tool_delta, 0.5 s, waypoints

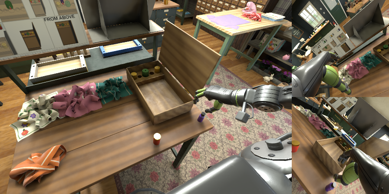R 247 454 362, -18 96 20, -67 -27 69, 43, tips 15 18 124, 24 76 126, 6 76 125, -10 40 66, -21 40 59. L -270 50 380, 0 100 0, 42 0 -91, 96, tips 15 12 123, 21 -106 124, 4 -106 125, -13 -107 122, -28 -104 102. Base. Head -25 48. Camera 607, 1 74 67, 100 -1 0

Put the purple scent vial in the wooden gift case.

R459473542500498509499t500501500m500500500r500500499l500500500 L500500500500500500500 B500500500 E501500
